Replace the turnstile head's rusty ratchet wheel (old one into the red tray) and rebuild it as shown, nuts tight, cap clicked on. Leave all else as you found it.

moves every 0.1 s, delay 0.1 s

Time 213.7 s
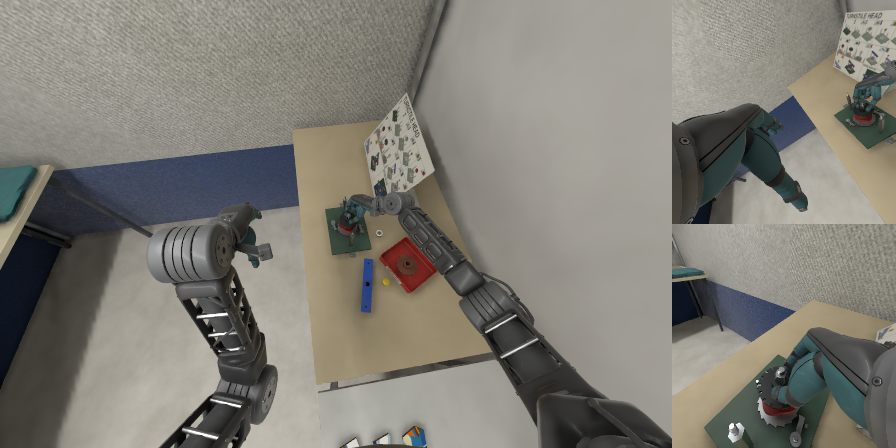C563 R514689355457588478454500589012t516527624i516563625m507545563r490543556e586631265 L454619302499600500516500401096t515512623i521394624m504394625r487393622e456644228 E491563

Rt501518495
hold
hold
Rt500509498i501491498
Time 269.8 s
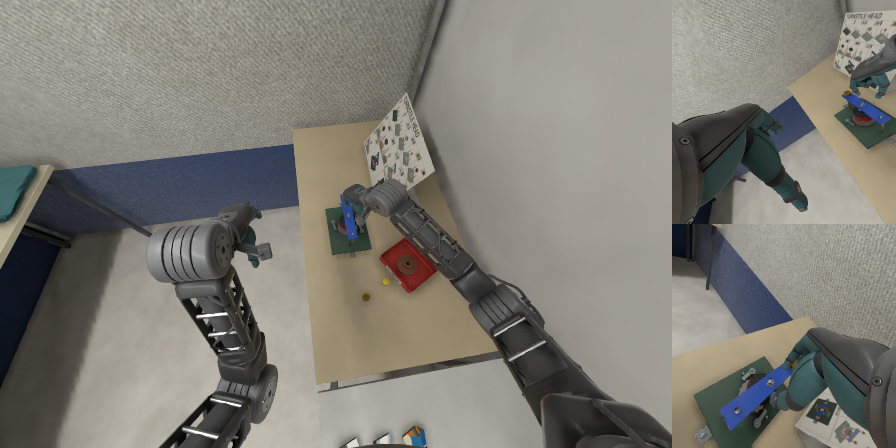C563 R515666347500600501440499580025t515520624i515575626m506544574r490540566e591631264 L454618302499600500516500401096t515512623i521394624m504394625r487393622e456644228 E491563

R508503462499480500500
R508507462499480500500
R507510462499480500500
R508515461499480500500
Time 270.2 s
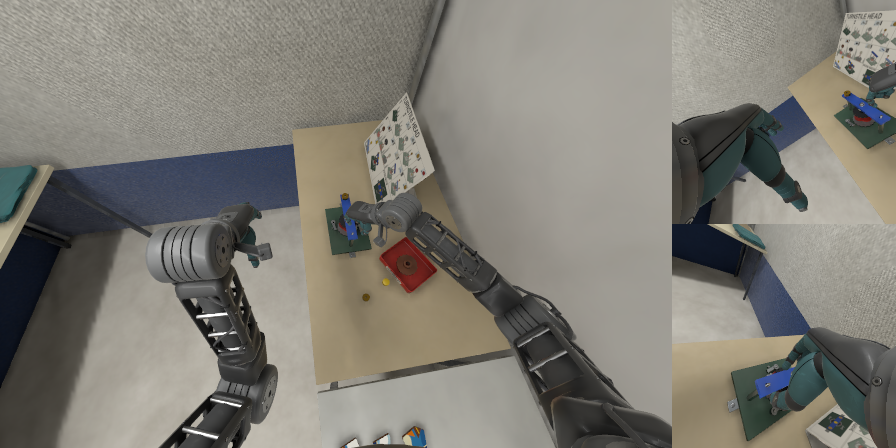C563 R519667331500600500420500560025t515520624i515575626m506544574r490540566e603629258 L454618302499600500516500401096t515512623i521394624m504394625r487393622e456644228 E491563

R508518462500480501500
R508522462499480501500
R507525462499480500500
R507526462500480500500
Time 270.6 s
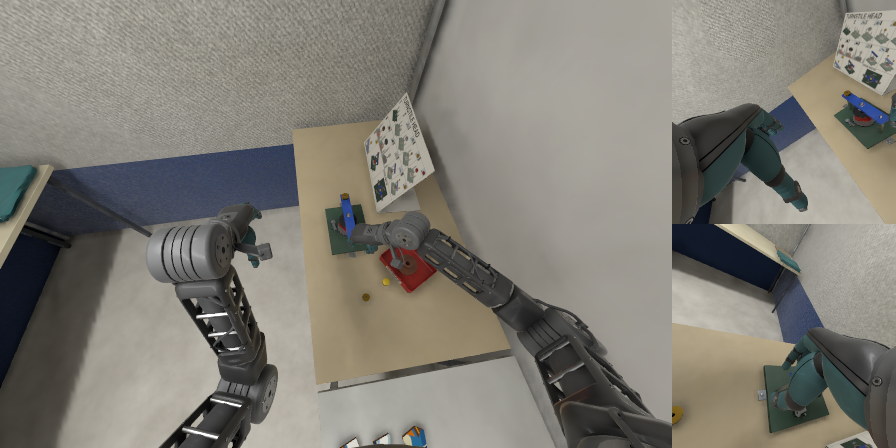C563 R522675316500600500407500536025t515520624i515575626m506544574r490540566e612628251 L454618302499600500516500401096t515512623i521394624m504394625r487393622e456644228 E491563

R508527462500480500500
R508527462499480500500
R508526462499480500500
R507526462500480500500
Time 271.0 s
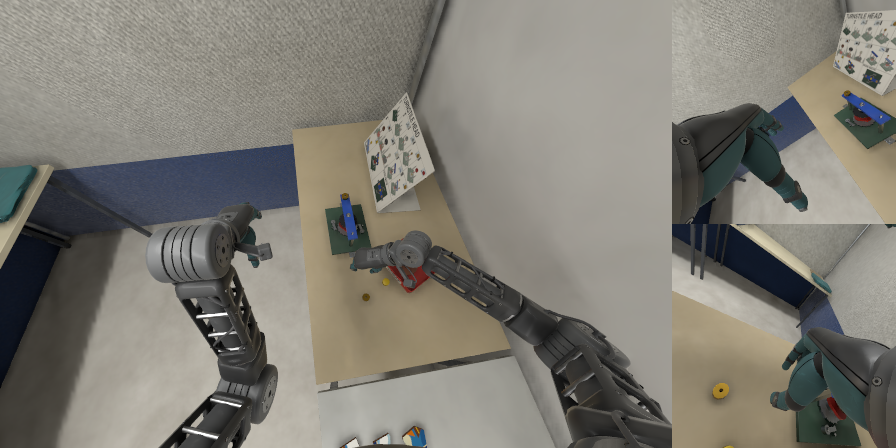C563 R525685301500600500400500509025t515520624i515575626m506544574r490540566e617626246 L454618302499600500516500401096t515512623i521394624m504394625r487393622e456644228 E491563

R507526464500481500500
R506528469500484500500
R505529477499488500500
R503527487
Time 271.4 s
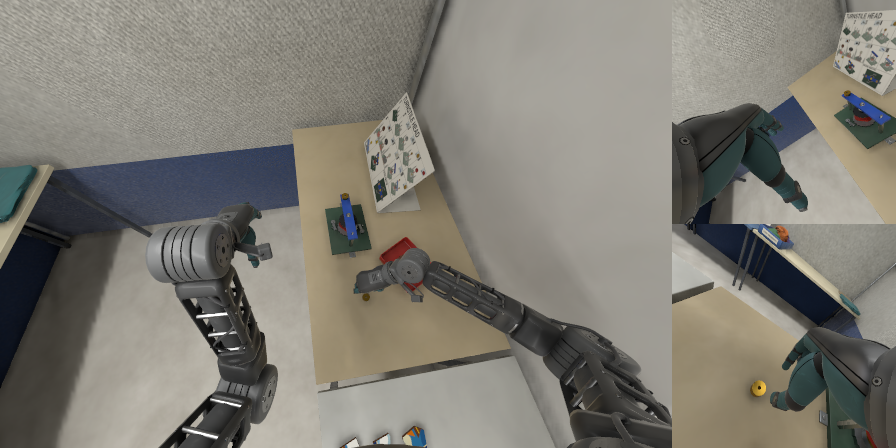C563 R528696287500600501401500485025t515520624i515575626m506544574r490540566e620626242 L454618302499600500516500401096t515512623i521394624m504394625r487393622e456644228 E491563

R501522495500497500500
R500513499
hold
hold
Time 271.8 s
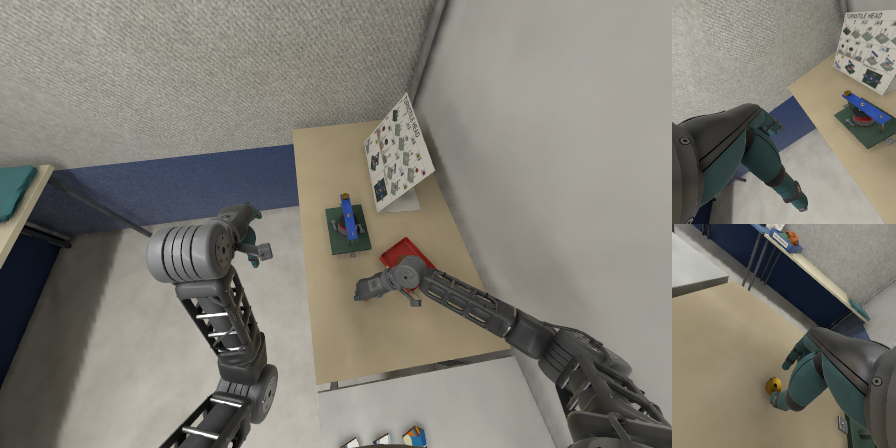C563 R528704285500600500402500480025t515520624i515575626m506544574r490540566e618628241 L454618302499600500516500401096t515512623i521394624m504394625r487393622e456644228 E491563

hold
R500500500
R500502500
R500505500
R500506500
R500506500
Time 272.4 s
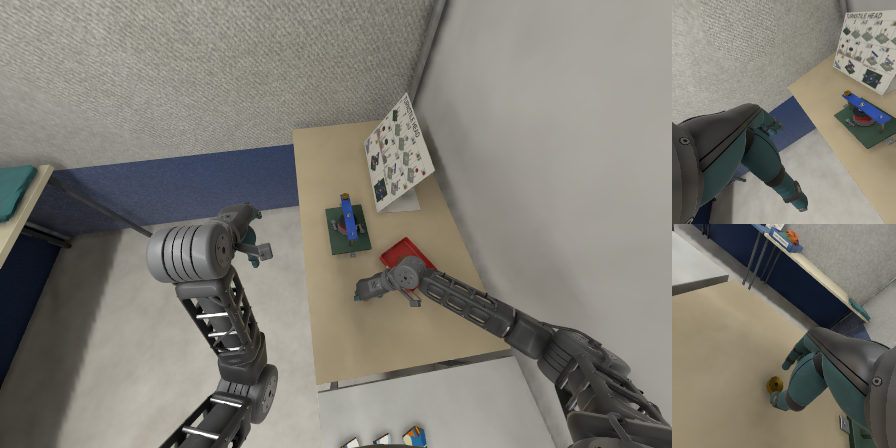C563 R528705285500600500402500481025t515520624i515575626m506544574r490540566e618628241 L454618302499600500516500401096t515512623i521394624m504394625r487393622e456644228 E491563

R500505501
R499506501
R499506501
R500505500
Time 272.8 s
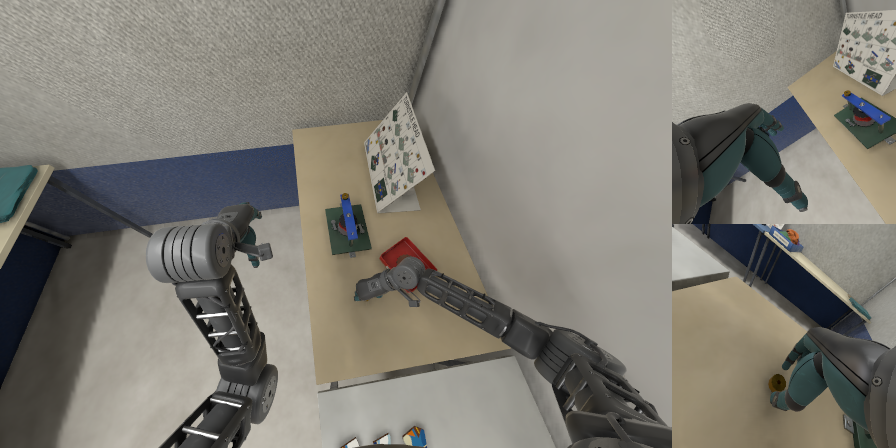C563 R528707285500600500402500480025t515520624i515575626m506544574r490540566e617629241 L454618302499600500516500401096t515512623i521394624m504394625r487393622e456644228 E491563

R500504500
R500505500
R500505500
R501504500
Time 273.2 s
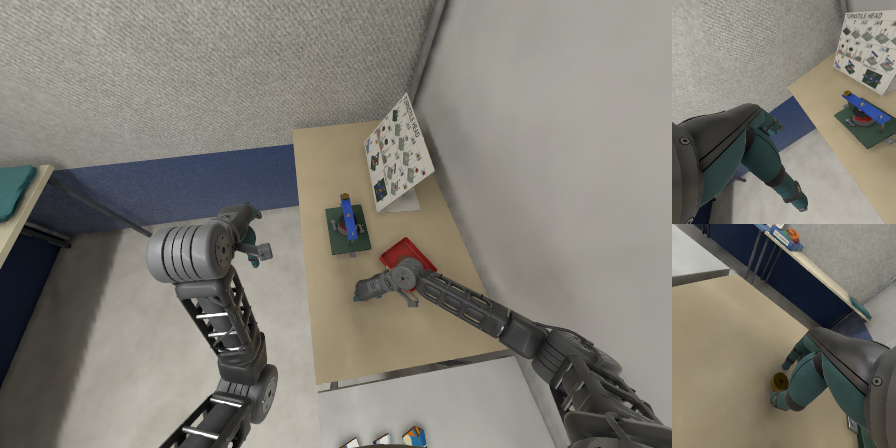C563 R528709285500600500402500480025t515520624i515575626m506544574r490540566e616630241 L454618302499600500516500401096t515512623i521394624m504394625r487393622e456644228 E491563

R501504500
R500504500
R500500500
Ri500499500
hold
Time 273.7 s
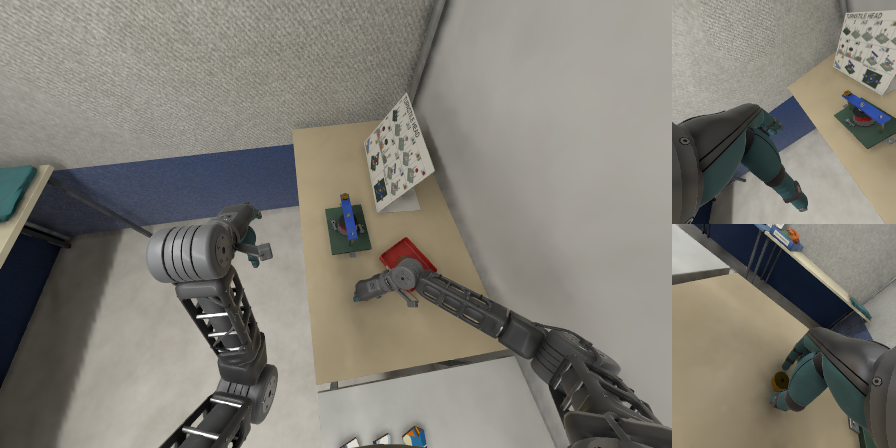C563 R528710285500600500402500480025t515519624i515575626m506544574r490540566e616630241 L454618302499600500516500401096t515512623i521394624m504394625r487393622e456644228 E491563

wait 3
R501499500
hold
R500499500
hold
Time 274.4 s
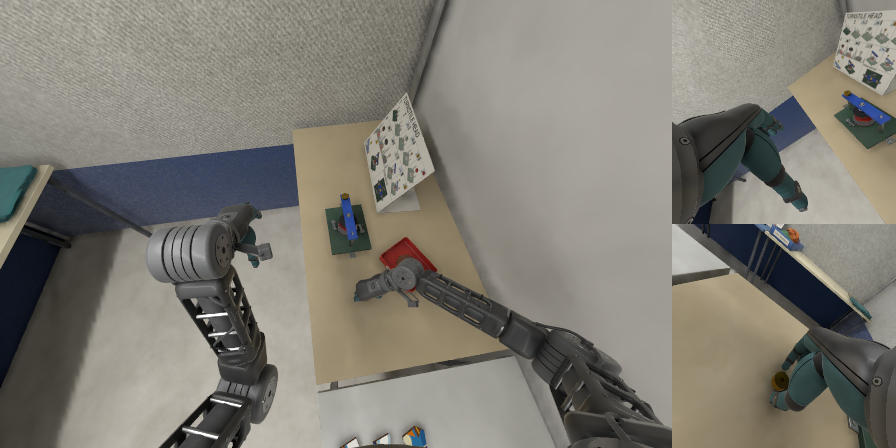C563 R528709285500600500402500480025t515519624i515574626m506544574r490540566e616630241 L454618302499600500516500401096t515512623i521394624m504394625r487393622e456644228 E491563

hold
Rt500504500i500494500
hold
Rt500504500i500494500
Rt500504500i500494500
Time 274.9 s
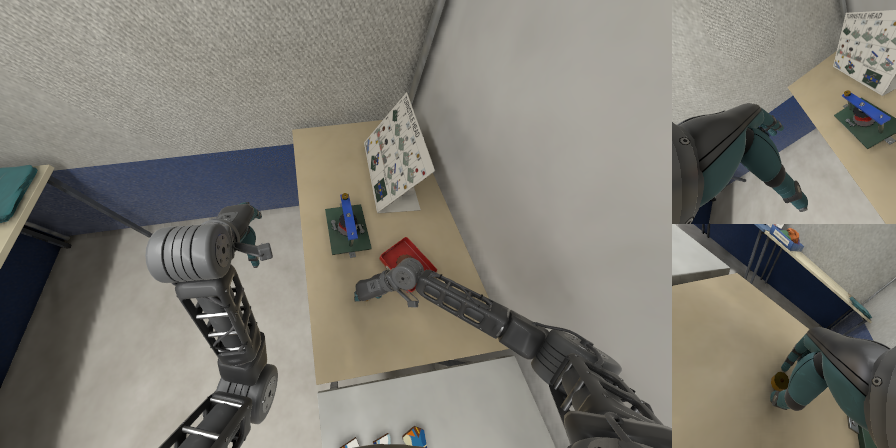C563 R528709285500600500402500480020t515522624i515570626m506544574r490540566e616630241 L454618302499600500516500401096t515512623i521394624m504394625r487393622e456644228 E491563

Ri500494500
Rt500503500i500494500
Rt500504500i500494500
Rt500501500i500498499
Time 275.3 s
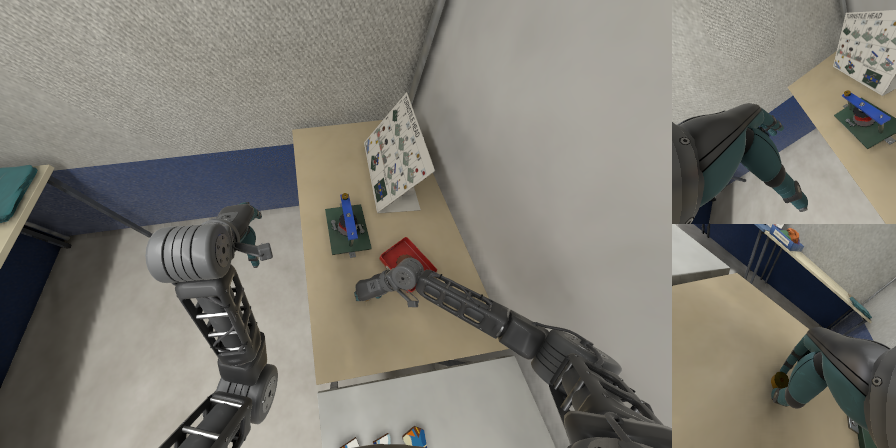C563 R528709285500600500402500480014t515525624i515564626m506544574r490540566e616630241 L454618302499600500516500401096t515512623i521394624m504394625r487393622e456644228 E491563

Rt500505499i501493498m500500499r500500499
Rt501512497i502487496m500500497r500500497
Rt502518495i503483494
Rm500500497r500500497
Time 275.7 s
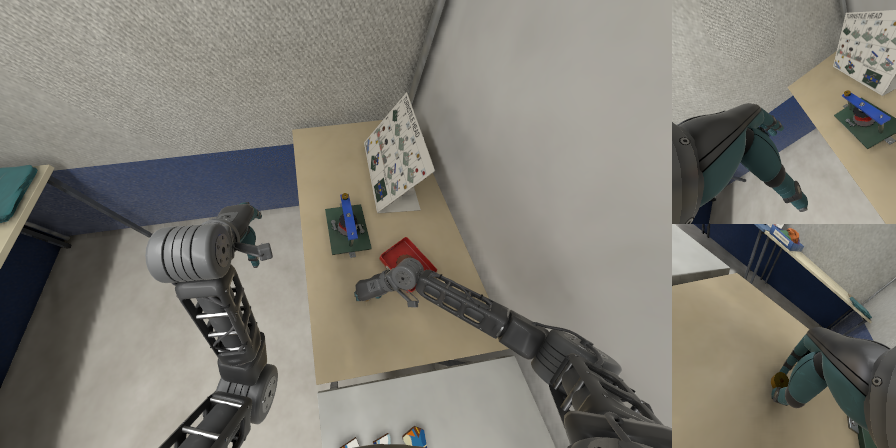C563 R528709285500600500402500480012t515526624i516562625m506544573r490540565e616630241 L454618302499600500516500401096t515512623i521394624m504394625r487393622e456644228 E491563

R500496500t501518495i502483494m500500497r500500497
R500490500m500500497
R500481500m500500497r500500497
R500474501500501500500
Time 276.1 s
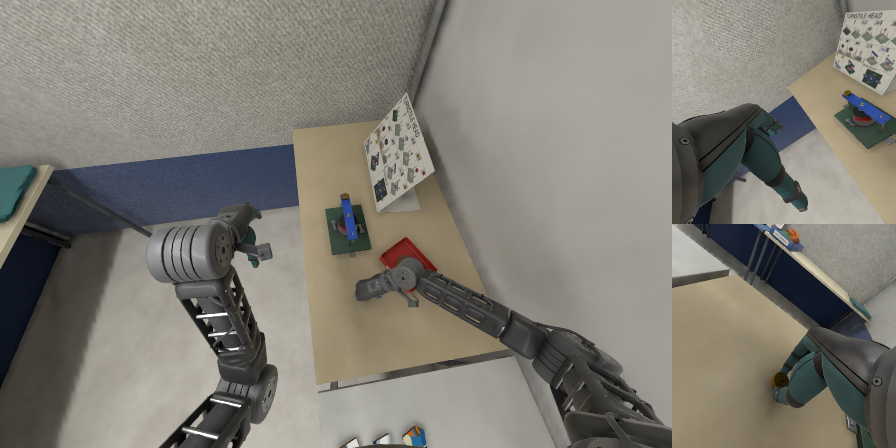C563 R528708285500600500402500480011t515526624i515561625m506544569r490540561e617629241 L454618302499600500516500401096t515512623i521394624m504394625r487393622e456644228 E491563

R500473504500504500500t503518495m500500497r500501497
R499479508500508499500
R498485512500513500500
R496488515499517500500m500500497r500501498
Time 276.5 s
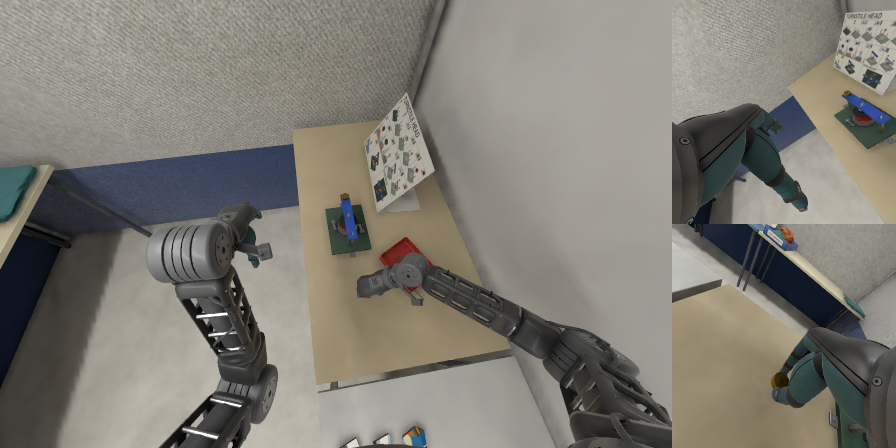C563 R528698286500600500401500486011t515527624i515561625m506544566r490541558e620626241 L454618302499600500516500401096t515512623i521394624m504394625r487393622e456644228 E491563

R497489517499519500500
R496488519500520500500
R497488519501520500500t502518495m500501499r500501499
R497488519501520500500
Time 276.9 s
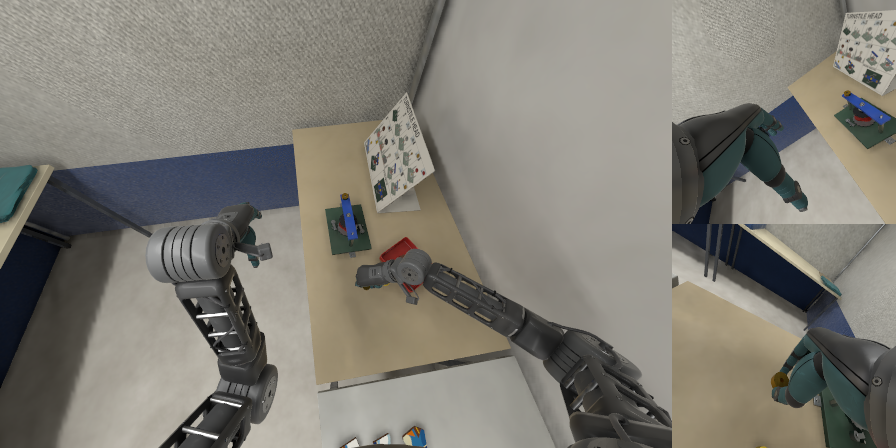C563 R526693294500600500401500514011t515527624i515561625m506544563r490542556e620627240 L454618302499600500516500401096t515512623i521394624m504394625r487393622e456644228 E491563

R496488518500520500500
R496488518500520500500
R496488518500520500500
R497488519500520500500
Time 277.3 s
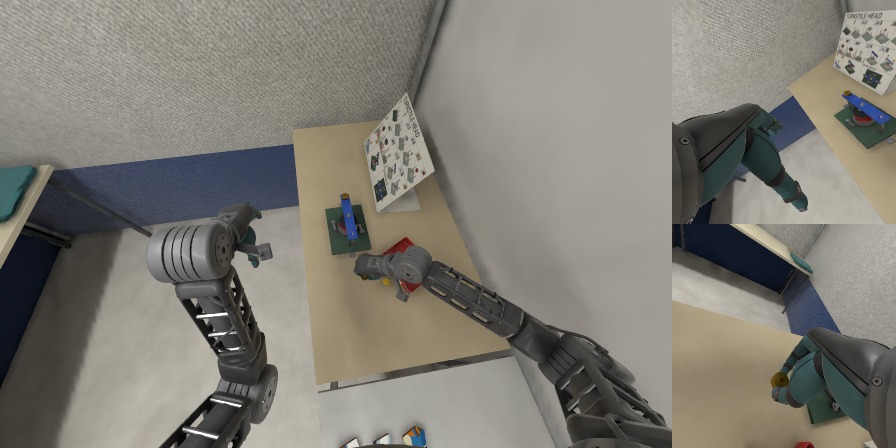C563 R525689300500600500407500538012t515527624i515561625m506545563r490543556e618629239 L454618302499600500516500401096t515512623i521394624m504394625r487393622e456644228 E491563

R497488519500520500500
R497488519501520500500
R497488518501520500500
R496488518500520500500
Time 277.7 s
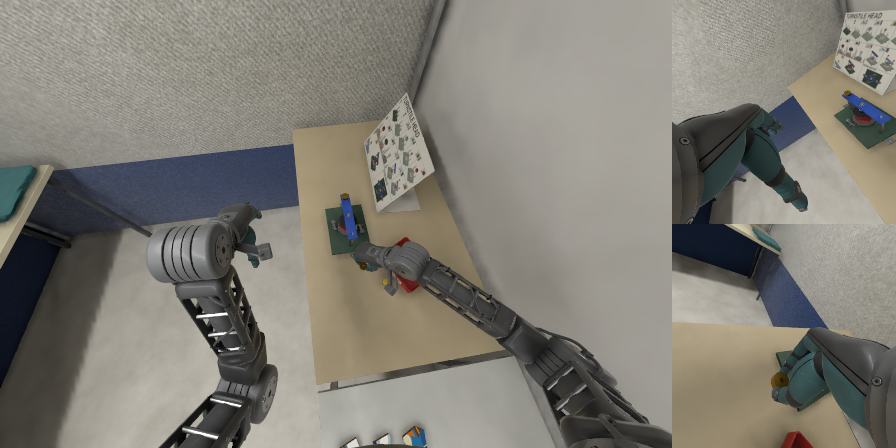C563 R524684308500600500421500561012t515527624i515561625m506545563r490543556e613633237 L454618302499600500516500401096t515512623i521394624m504394625r487393622e456644228 E491563

R496488519500520500500
R496488520500520500500
R497488519500520499500
R497488518500520499500
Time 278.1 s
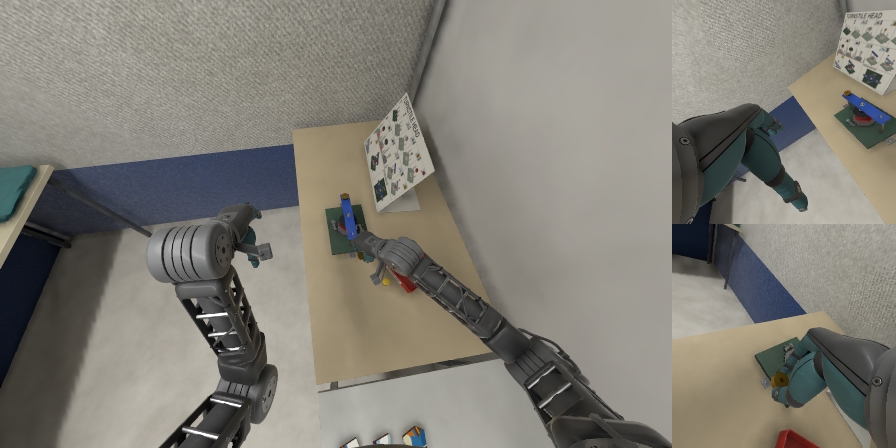C563 R522679316499600499444500583012t515527624i515561625m506545563r490543556e603639238 L454618302499600500516500401096t515512623i521394624m504394625r487393622e456644228 E491563

R497487518501520500500
R496487518501520500500
R496488518500520500500
R496488519500520500500
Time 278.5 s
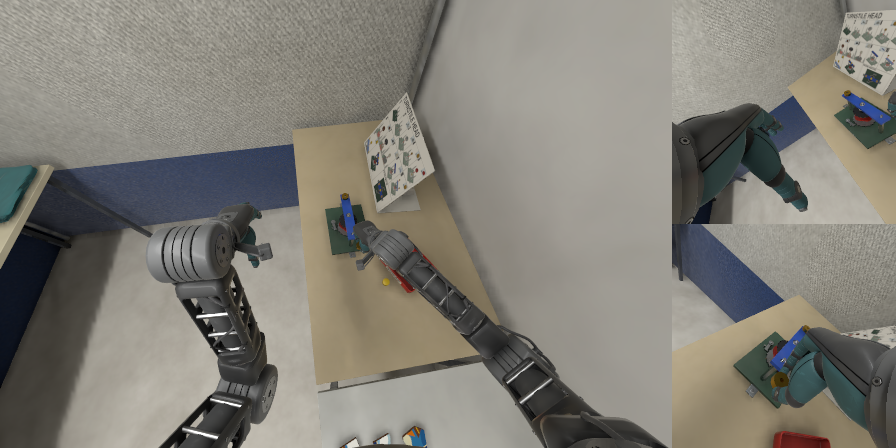C563 R521674323500600500469500595012t515527624i515561625m506545563r490543556e593643240 L454618302499600500516500401096t515512623i521394624m504394625r487393622e456644228 E491563

R497488519500520499500
R497488519501520499500
R497492517500518499500
R497499514500514500500
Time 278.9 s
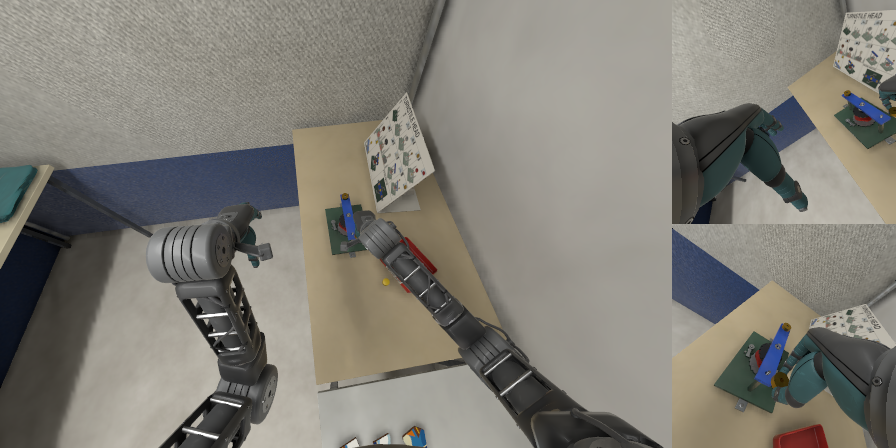C563 R520669331500600500496500600012t515527624i515561625m506545563r490543556e582644244 L454618302499600500516500401096t515512623i521394624m504394625r487393622e456644228 E491563

R498508509500510500500
R499516505500506500500
R500516502
R500510501
